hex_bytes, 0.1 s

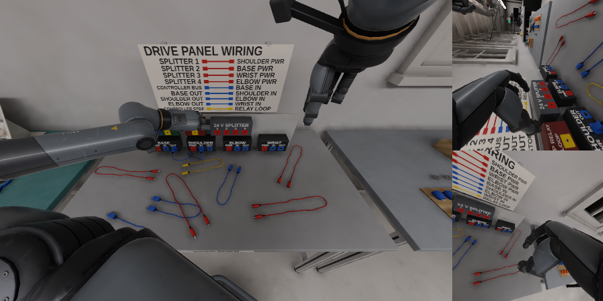R 169 151 267, 0 100 0, 49 0 87, 16, tips 17 24 124, 26 69 125, 6 44 75, -13 40 67. L -107 338 482, 17 63 76, -98 19 7, 44, tips 17 -3 123, 27 -83 117, 6 -44 75, -13 -40 66. Base. Head 30 44. Camera 596, 0 69 72, 100 0 0

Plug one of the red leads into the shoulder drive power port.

800800800800800800D4F80080080080080080080080080080080080085A8017E9864811865B398017B67A77FC83C7FE800800800800800800800800800800800
